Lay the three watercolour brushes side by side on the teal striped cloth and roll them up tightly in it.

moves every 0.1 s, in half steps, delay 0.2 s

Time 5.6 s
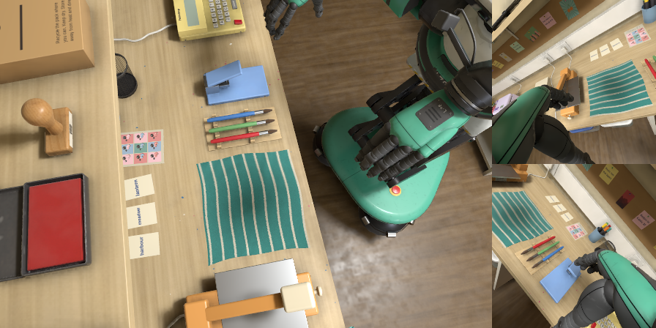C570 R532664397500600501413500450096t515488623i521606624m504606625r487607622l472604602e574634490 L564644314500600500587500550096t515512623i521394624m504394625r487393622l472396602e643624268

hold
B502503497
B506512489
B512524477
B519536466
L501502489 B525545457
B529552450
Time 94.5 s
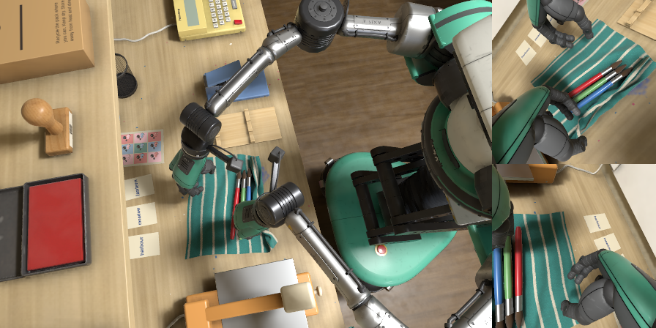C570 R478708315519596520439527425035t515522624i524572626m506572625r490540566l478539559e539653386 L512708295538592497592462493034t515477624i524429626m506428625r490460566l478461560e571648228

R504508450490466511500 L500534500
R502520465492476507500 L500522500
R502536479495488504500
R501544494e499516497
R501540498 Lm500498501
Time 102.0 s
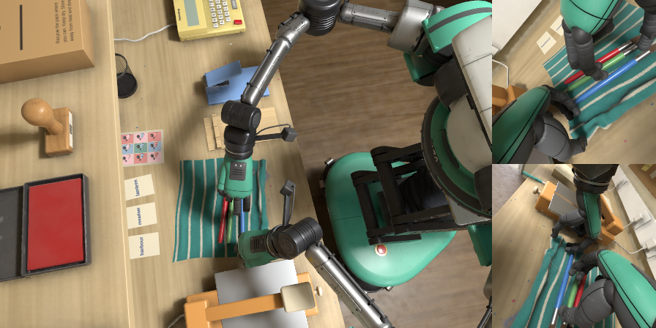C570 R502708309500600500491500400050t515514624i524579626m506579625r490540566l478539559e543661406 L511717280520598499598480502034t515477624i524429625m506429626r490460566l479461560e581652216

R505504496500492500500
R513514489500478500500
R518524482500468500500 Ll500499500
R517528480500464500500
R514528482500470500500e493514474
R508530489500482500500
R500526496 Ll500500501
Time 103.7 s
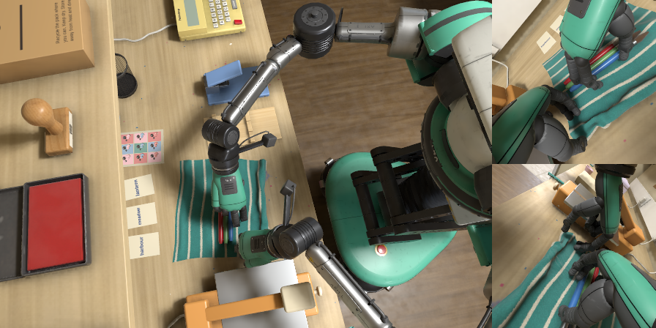C570 R497718304501600500516499401050t515514624i524579626m506579625r490540566l478539559e541667394 L511717280520598499598480502034t515477624i524429625m506429626r490460566l479461560e581652216

R474500498
R479500498499502502500
hold
hold
hold
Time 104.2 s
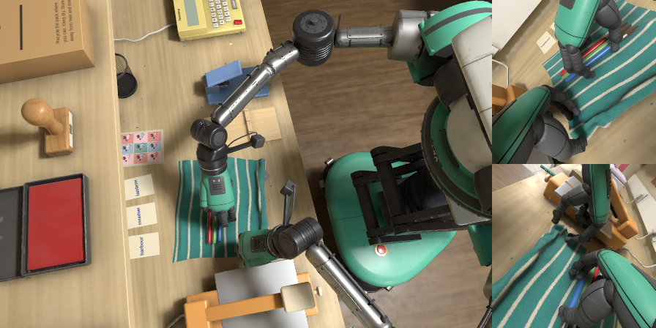C570 R491717304500600500514500401050t515514624i524579626m506579625r490540566l478539559e540667389 L511717280520598499598480502034t515477624i524429625m506429626r490460566l479461560e581652216

R500474500e499480502 L502480496l501500500
R502452501500502500500m500499500 L496458498
R499448506500510500500 L476450503504504502500
R493468512501518498500t500501500i500499500m501500500 L453466507502510505500l499500500
R482484518500528500500t500505500i499497500m500498500 L426482511502514510500
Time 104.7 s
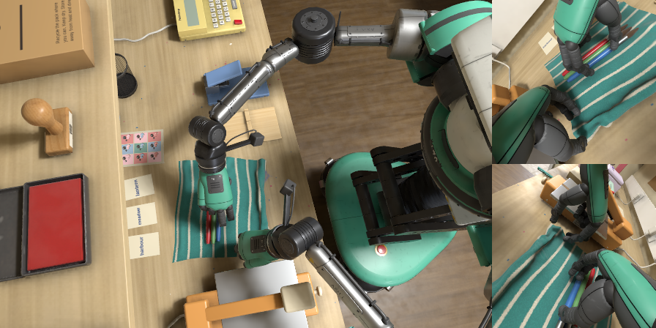C570 R490712304500600499513499401050t515514624i524579626m506579625r490540566l478539559e540663391 L510712280520598500598480502034t515477624i524429625m506429626r490460566l479461560e581650217

R478494520500534500500t500501500i500499500m500500501 L409494513502516513500e463502537
R478500520500538500500t500505500i500497500m500497500 L402500514502518513500e460506542
R477498522500538500500t499500500i500499500m500499500 L400498513501518514500l501500500e461510545
R475500521500538500500 L402500514501518514500e461514549
R475500521500538500500t500499500i500499500m500499500 L402500514501518514500
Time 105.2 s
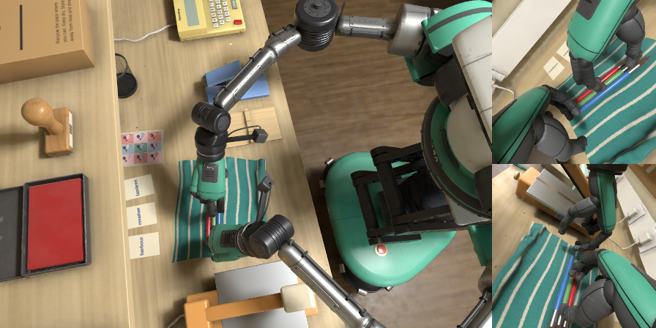C570 R486709308500600500489500401046t515517624i524577626m506578626r490540566l478539559e541661396 L492709282513599500599487490034t515477624i524429625m506429626r490460566l478461560e574651223

R477500522500538500500 L402500514501518514500
R477498522500538500500 L408500512501518514500
R477498522500538500500t500501500m500499500e504480514 L440500507
R478500520500538500500t500502500i500499500m500498500e503478511 L476502503501504507500
R477498522500538500500t500505499i500497499
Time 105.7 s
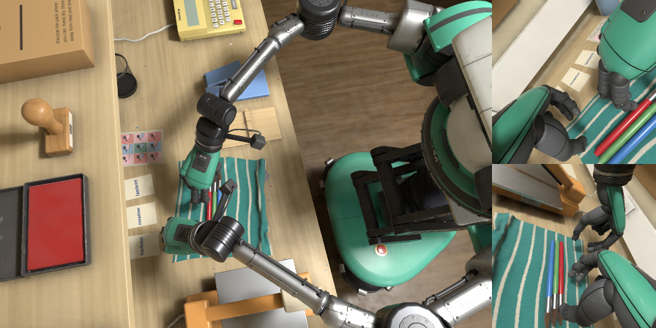C570 R480709314500600500457500410043t515517624i524576626m506576625r490540566l478539559e542659402 L467709286503600500597497474034t515477624i524429625m506429626r490460566l479461560e564656238

R477500522500538500500t500502500i500498500
R475498521500538500500t500504500i500497500m500498500 L500498500500500500500
R475502521500538500500t500499500i500501500m500499500
R476500519500538500500t500504499i500498499m500497499
R478500520500538500500t499500500i500499500m500499500
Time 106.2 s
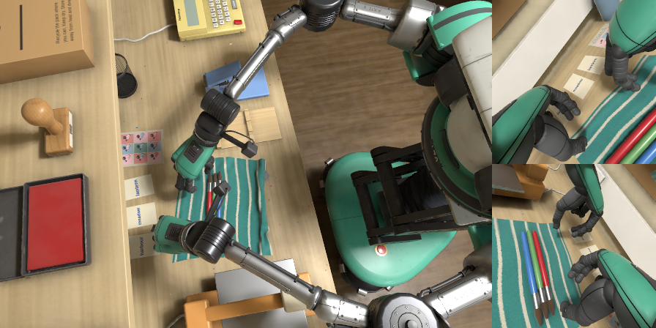C570 R474709319500600500429500429038t515521624i524573626m506574625r490540566l478539559e542655404 L464709286500600500596500473034t515477624i524429625m506429626r490460566l479461560e563657240

R477500522500538500500i500499500e497486492
R477500522500538500500t500500501
R475498521500538500500t501504500i500499500m500498500
R478500520501536498500t500501500m500499500
R486500513502522501500
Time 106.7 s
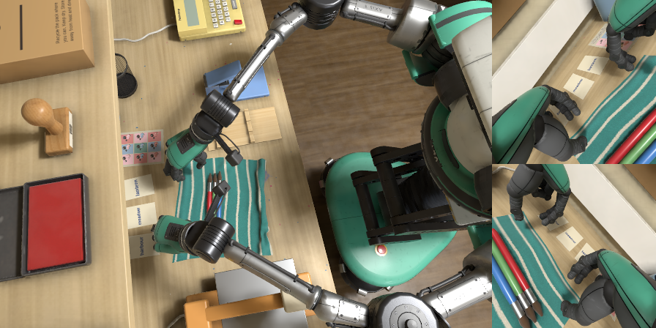C570 R467709324500600499410500457035t515522624i524572625m506572625r490540566l478539559e542652402 L464709286500600500596500472034t515477624i524429625m506429626r490460566l479461560e563657241

R495500504502508501500t500498500
hold
hold
hold
hold
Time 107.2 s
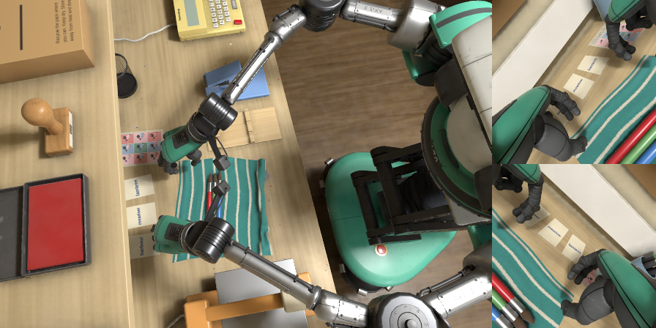C570 R464709327500600500404500472034t515522624i524571625m506571625r490540566l478539559e542651400 L464709286500600500596500473034t515477624i524429625m506429626r490460566l479461560e563657241

R502498501
L502498501
R502498501
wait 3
R498526499500498500500 L498526499
R498552499500496500500 L496550498500502500500
R498558499500496500500 L498558499
R497538501e499510497 L498538499
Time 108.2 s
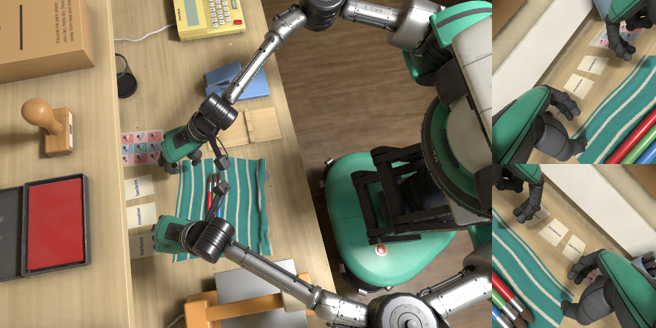C570 R464710327500600500404500472034t515522624i524571625m506571625r490540566l478539559e542652400 L464710286500600500596500473034t515477624i524429625m506429626r490460566l479461560e563657241

R500516500 L500516500
R502504501500500500500
hold
L500502500
hold
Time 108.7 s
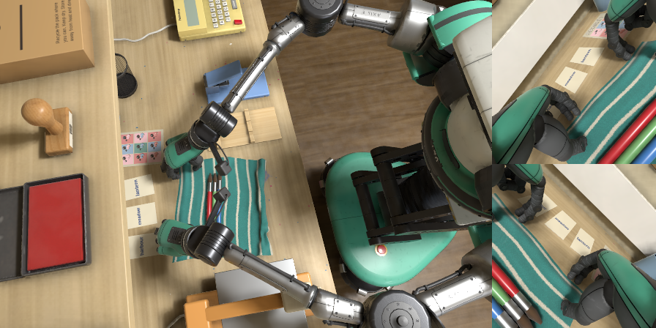C570 R464719327500600500405500470033t515523624i524571625m506571625r490540566l478539559e541655400 L463719286500600500596500472034t515477624i524429625m506429626r490460566l479461560e562662242

hold
L500504500
L500508500
hold
Rt500499501
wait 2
R502504501t500502500i500498500m500497500 L503506499t500498501i500503500m500503500
R504506502t500506500i500495500m500495500 L504504497t500496500i500505500m500506500
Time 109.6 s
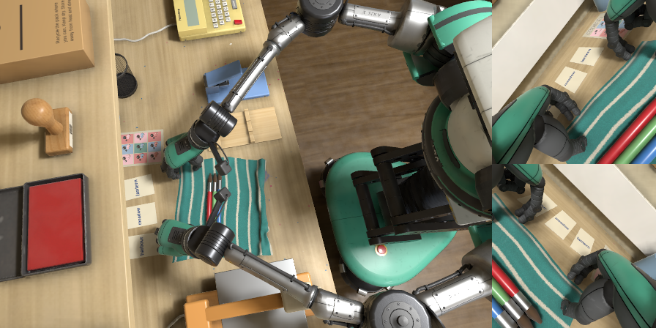C570 R464719327500600500405500470033t515523625i524571625m506571625r490540566l478539559e541655399 L463719286500600500596501472034t515477624i523429625m506429626r490460566l479461560e562662242

R505506503m500495500 L506502497t500496500i500505500
R505506503t500505500i500495500m500495500 L506504497t500495500i500505500m500506500e505492491
R505506503t500506500i500495500m500495500 L505502498t500496500i500505500m500505500
R505506503i500495500m500495500 L505502498t500497500i500505500m500506500
R505506503t500505500i500495500m500495500 L505502498t500496500i500506500m500505500
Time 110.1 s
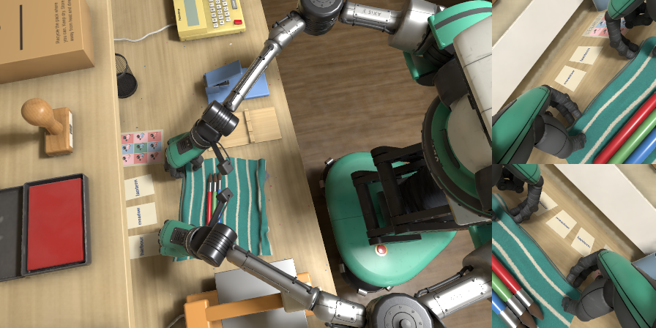C570 R466719327500600500405500470021t515529625i524564625m506564625r490540566l478539559e542655401 L465719286500600500596500472020t515471624i524435626m506437626r490460566l479461560e563661240

R505506503t500506500i500495500m500495500 L504502497i500506500m500506500
R507506504t500506500i500495500m500495500 L505502498t500497501i500506500
R507506504t500504499i500498500m500498500 L505502498t500496500
R505506503t501510497i499495499m500496498r500500499l501500499 L505502498t500496500
R505506503t501514495i499493498m500493497r500500497l501500497 L505502498t500497499i500503499m500503499r500500499
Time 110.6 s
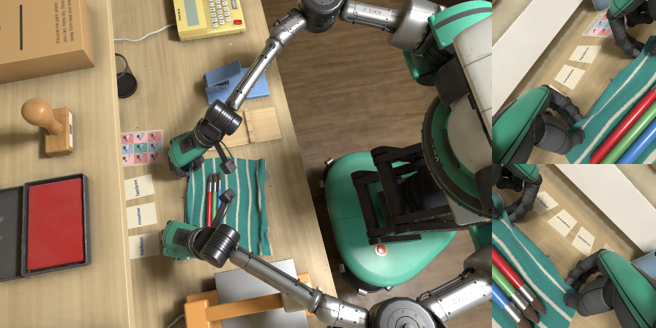C570 R467719328500600500405500470007t515535625i524558626m506557625r490540566l478539559e542655402 L466719285500600500596500472008t515466624i524442626m506444626r490460566l479461560e564660239

R504502502t501514495 L504500497t501492497i499506498m500506497r500500497l500500498
R504496502i499495498m499495498r500500497 L504496497t501489496i499508497m500507497l500500497
R509482500r500500497l501500498 L507480499t501492497i499505498r500500497
R518466500t500508497i499496498l501500498 L515464501r500500497l501500497
R530458500t500507498i499497499r500500497l500500498 L529458501t500493498r500500497
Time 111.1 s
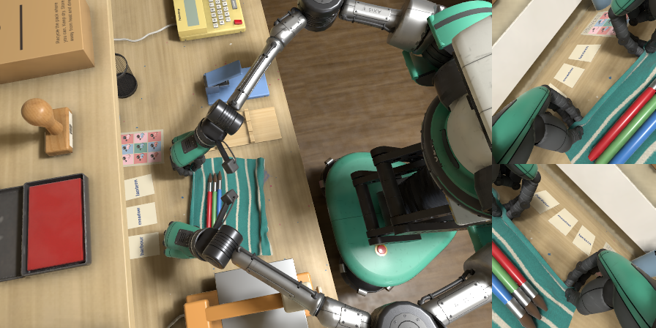C570 R468718328500600500405500470000t516542623i524554625m506554624r490540562l479539556e542654403 L468718285500600500596500472000t516461623i524447625m506448624r490460564l479461557e565660236

R538462500m500497499r500500497l500500498 L538464500t500494498i499504499m500503499r500500497l501499498
R547480500l500500498 L547480500r500500497l500500498
R549500501t500506498r500501497l500501498e510490523 L552498500t500495498i499503499m500502499l500500498e526488464
R543516500t500504499l500501498 L545514501t500496499r500499497l500500498
R531522501t500503499i500497499m500498499 L531520501t500497499i499502499m499501499r500499499
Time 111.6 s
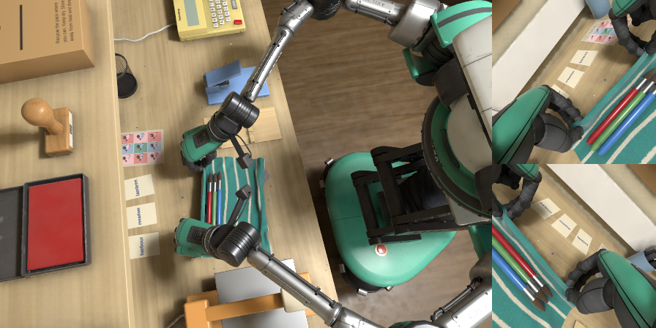C570 R478711328499600500405499470000t516542623i523555625m506554624r491540558l479540553e545651409 L478712285500600500596500472000t516461623i524447625m507448624r491460559l479460554e570656228

R522518500t500498500i500502500m500502500r500500502l500500501 L521520500t500501500i500497500m500496500r499500501l500500501
R515508501t499488501i500510501m501511501r500499504l500500504 L513508500t500510501i501489501m500487501r500502503l500500503
R515500501t499482501i500516501m500516501r500499508l500499504 L513500500t500515501i501483500m500482501r500500506l500501503
R521498500t499483501m500514501 L520498501t500514501i500485500m500485501r500500504l500501506
R528498499i500508500m500508500r499501504l501498503 L527498501r500500503
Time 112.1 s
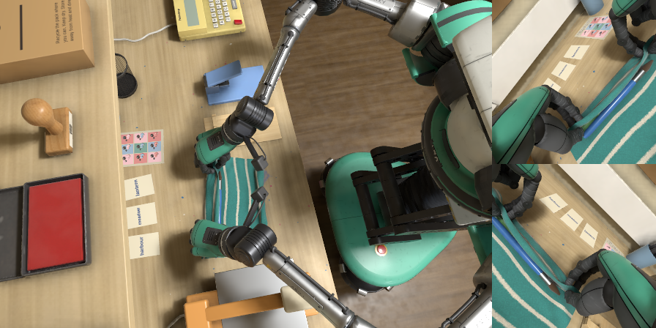C570 R484715328500600500405500470016t515532624i523563626m506563625r491540561l478540555e546651412 L483715285500600500596500472017t515469624i524437625m507437625r490461561l479461555e573656225

R532500499t500496500r499500502l501499503 L534500500r500500502l500500503
R538500500r500500501l500500502 L538500500r500500502
R545498501r500500501l500500501e508492515 L545498501
R550494499l500500501 L549494501e524488476
R552492500l500500501 L554492501
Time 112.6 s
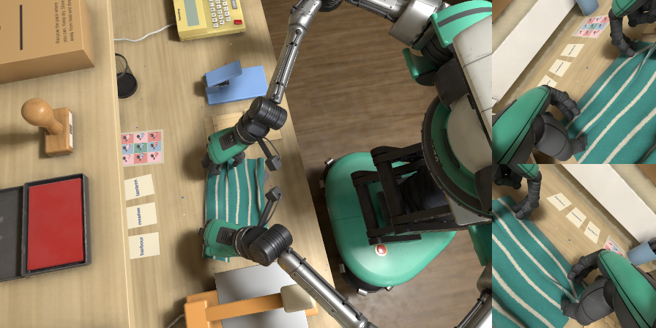C570 R491714328500600500405499470034t515522624i523571626m506571625r490540566l479539558e547651414 L491715285500600501596500472033t515477624i523429625m506429625r490460565l478461560e576656221

R554486501 L555486502
R556486505 L560486507498500499500
R555482506 L559484508
R552484505 L553484510
R532490503 L535490507
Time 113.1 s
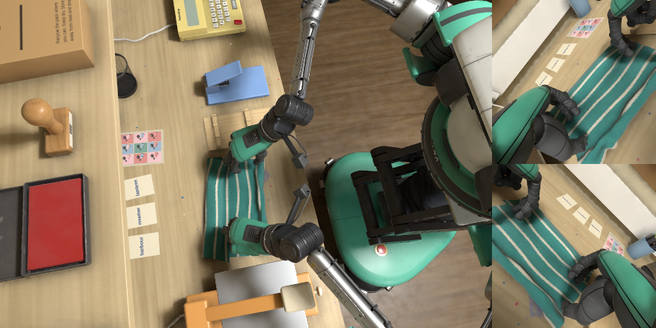C570 R505712329499600500405499470034t515522624i523571626m506571625r490540566l478539559e550649419 L505712286500600500596500472034t515477624i523428625m506429625r490460566l478461560e583654215

R513496500 L514496503
hold
hold
R502526501 L508524497
R506548501e496514495 L516546495e508514493
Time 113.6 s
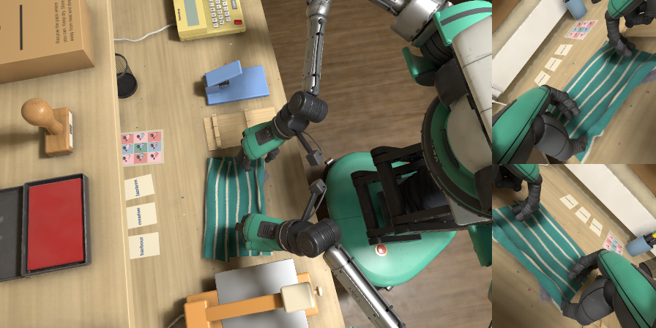C570 R510710330500600500405500470034t515522624i523571626m506571625r490540566l478539559e551649421 L510710287500600500596500472034t515477624i523428625m506429625r490460566l478461560e586653212

R506552501 L516552495e508514493
R503534499 L505536498
R502518501 L502520501
R502508501
hold
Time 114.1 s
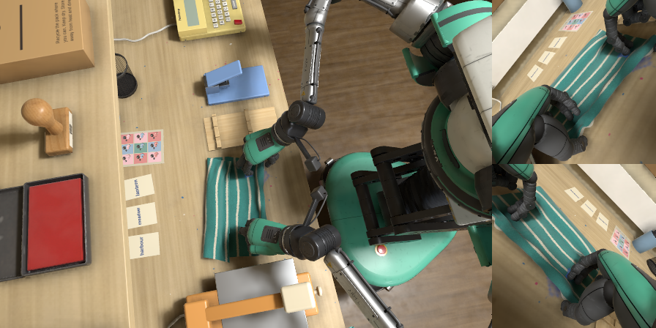C570 R511719330499600500405499470034t515522624i523571625m506571625r490540566l478539559e551652420 L513719286500600500596500472034t515478624i523429625m506429625r490460566l478461560e587656212

Lm500499500
Rt500502500i500497500m500498500 Lt500497500i500501500m500502500
R498506499t500504500i500495500m500495500 L497504501t500495500i500504500m500505500
R496506500 L496504500
R494506499t500505500i500494500m500495500 L493504501t501494500i500504500m500505500
R494506499t500504500i500494500m500495500 L491504500i500504500m500505500
R492506498501500498500t500505500i500494500m500495500 L490504502t500494499i500504500m500505500
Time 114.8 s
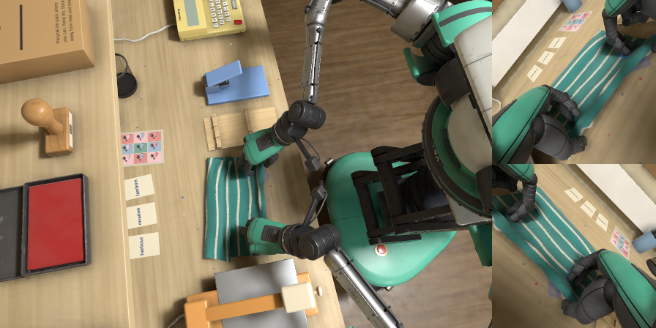C570 R511718330499600499405499470028t515525624i523567626m506567625r490540566l478539559e551652420 L513719287500600500596500472029t515476625i523432625m506433625r490460566l478461560e587656212

R492506498t500505500i500494500m500495500 L492504503t500494499i500504500m500505500
R494506499t500505500i500495500m500495500 L492504503t500494499i500504500m500504500
R496506500t500505500i500494500m500495500 L492502503t500495500i500503500m500505500
R496506500t500505500m500496500 Li500503500m500504500
R494506499t500506500 L493502501t500496500i500503500
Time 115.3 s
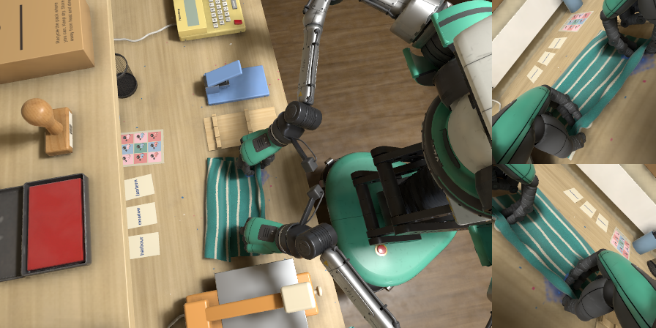C570 R509718329500600500405499470015t515530625i524560626m506560625r490540566l478539559e550652419 L511719287500600500596500472017t515471624i523438625m506440625r490460566l478461560e586656213

R494506499t500504500m500499500 L493504501t500495500i500503500
R494506499t501508498i500496499m500497499r500500499 L492502503t500494500i500503500
R496504500t501513496i499493498m500494498r500500497l501501498 Li500503500
R494498499t502514496i499493498m500494498 L495496502t501494498i500501500m500503499
R487478500t501508498i499496499r500500497l501501497 L487480500t501489496i499504499m500506498r500499498l501499498
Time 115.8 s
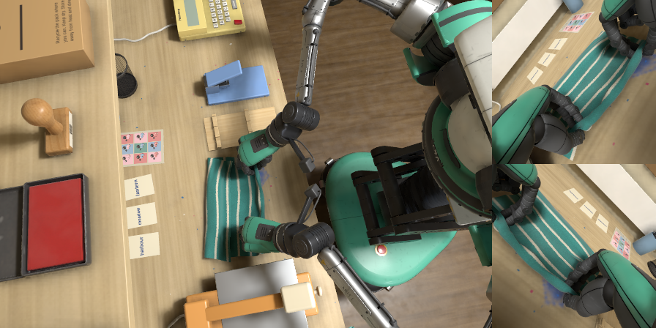C570 R508718329500600500405500470007t515534625i524555625m506556625r490540566l478539559e550652419 L510719287500600500596500472009t515467625i523442625m506444625r490460566l478461560e585656213

R473458499t501505498m500498499r500500497 L475462500t502486495i499506498m499508497r500500497
R454448501t500503499i499497499l500500498 L462452500l501500497
R437452499t500502500m499499500r500500497l500500498e494478486 L450456501r500500497l501500497
R425468501t500501500i500498500r500501498l500501498e491484479 L437466499r500500497e470484527
R419484500i500499500r500501499l500501500e486494475 L430476499l500500498e467488532
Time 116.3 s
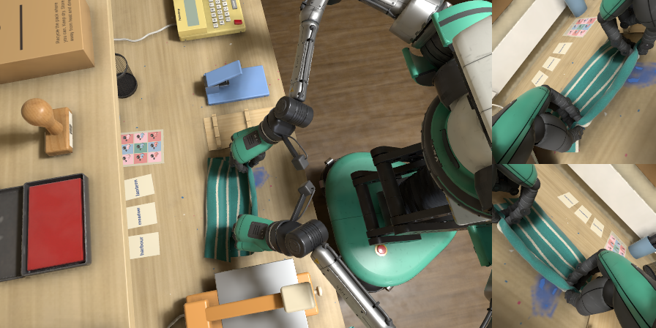C570 R502712329500600500405500470000t515539623i523552625m507553624r490540562l479540556e549650418 L505713288500600500596500472000t516460623i523445625m506447624r491460563l479460557e583654215

R419502500t500501500m500499500r500501501l500500501e485506472 L426486499r500500497l500500498e465494536
R425516501499500502500t500501500r500500502l500499502e484512471 L428500500t500491497l500500498e464504538
R438526501r500500502l500499502 L433512499i499504499m500505498r499499497l500499498e466512539
R454528501r500500502 L437522499t500492497l500499498e469516538
R475518500t500501500r500500502l501500502 L448522500
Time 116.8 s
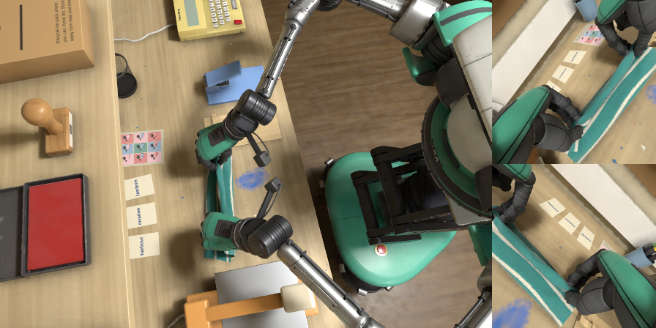C570 R481710328500600500405500470000t515538624i523552625m506553625r490541561l478540556e545650410 L486709287500600500596499472000t516460623i523445625m506447624r491460559l479460554e572653226

L462526498t500493498i500503499r500499499l500499499
R500500500 L480514499t500494498m500503499l500499499
Rr500500501 L494506499t500495499i500502499r500498499
Ri500498500 Lt500496499
Lt500497499i499501499m500502499r500499500
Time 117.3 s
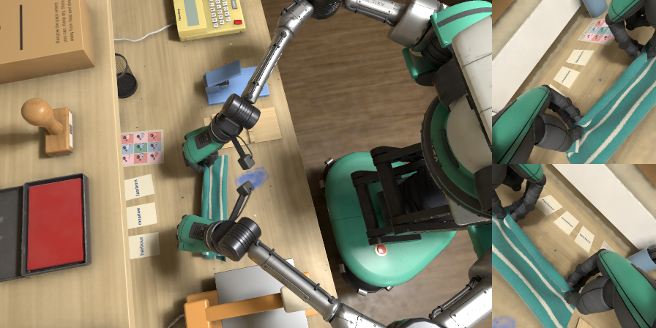C570 R476713328500600500405500470000t515538625i523552625m506553625r490541564l479540558e544651408 L476713287500600500596499472000t516460623i524445625m506448625r490459557l478459552e568656231

Ri500499500l500500501 Li499501500r500500501l500500501
Rt500497500i500504500m500504501 Lt499502500i500497500m500497500r500501502l501501502
R500498500t500490500i500511500m501512501r500499501 L500498500t499511501i501490501m500488501r500502506l501501503
Rt500485500i500513499m500517500l500500501 Lt499516501i501485500m500482500r500501505l500501505
Ri500516500m500515500r500500501 Lt500515500m500485500l500501503
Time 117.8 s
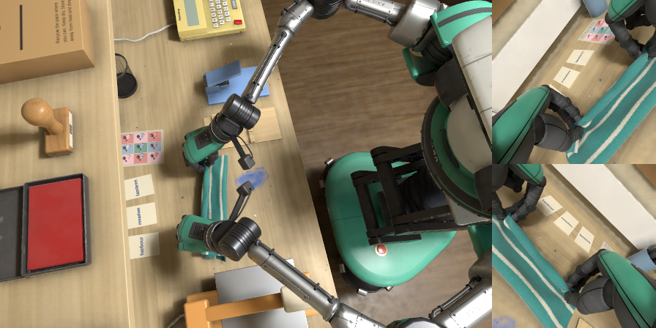C570 R476713328500600500405500470000t515538625i524552626m506553625r490541565l479540559e544651408 L475714287500600500596500472000t516461623i523444625m506447625r490458557l478459552e568656231

Lt500509500r500500502
Ri500507500m500503500 Lr500500502l500500502
hold
Lr500500502
Lr500500502l501500501
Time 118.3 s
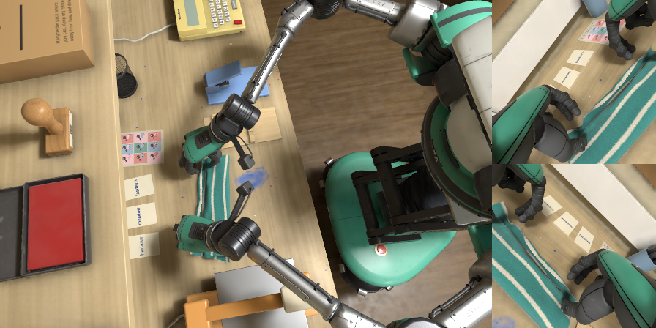C570 R476713328500600500405500470033t515523625i524571625m506571626r490540566l479540559e544651408 L475713287500600500596500472034t515478624i524429625m506429625r490459563l478460557e568656231

R502498501
L502496501
R500494500 L502494501l500501501
R500490500 L500490500
R500486500 L501484498
R502474501 L503458499
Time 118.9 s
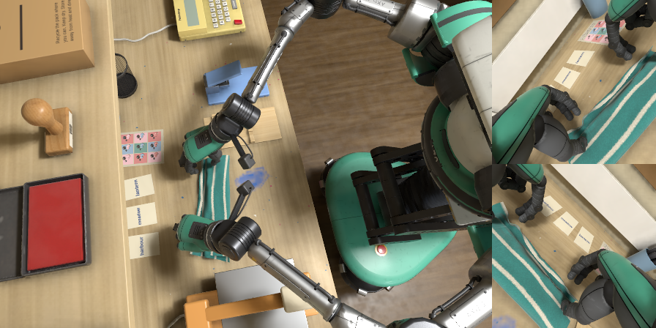C570 R476712328500600500405500470034t515523625i524571625m506571625r490540566l479540559e545651408 L475713287500600500596500472034t515478624i524429625m506429625r490459566l479461559e568656231

R501462498 L507430495
R500456496 L519408481e517460480
R499462493 L534406466e532458465
R497472485496504507500 L545406453e541460456
R492482476493508514500 L550408452i499499500m500499500
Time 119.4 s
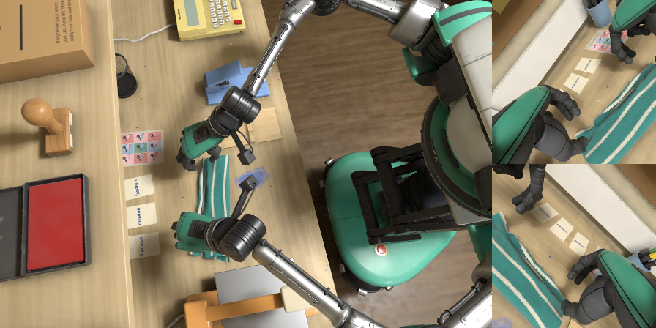C570 R476705328500600500405500470034t515523625i524571625m506571625r490540566l479540559e545648409 L478698285500600499596500472034t515478624i524429625m506429625r490459566l479461559e570651229

R492494469491512518500 L557412456501500498500
R488500462490514519500 L565416462t500503500i500496500m500497500
R487504459492514520500 L577424473m500497500
R488506458492514520500 L587432485m500497500e556476462
R489506460489514521500 L596438494t500504500i500496500m500496500
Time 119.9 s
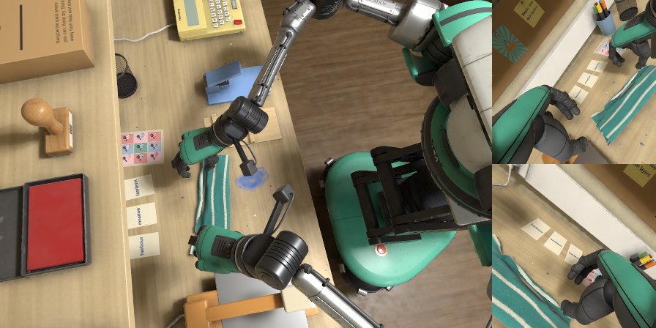C570 R473702319485599493403484480034t515523625i524571625m506571625r490540566l479540559e543648404 L494674273499600500596501472039t515480624i524426625m506426625r490459566l479461559e584642216

R489506460489514521500 L600440498t500503500i500498500m500497500
R487506459489514521500 L604440500t500506500i500494500m500494500
R486506459491514522500e488512458 L603442498t500502500i500498500m500498500
R487504459491514522500 L603442498t500507500i500493500m500494500e555490477
R488504458492514520500 L596446498e547488484
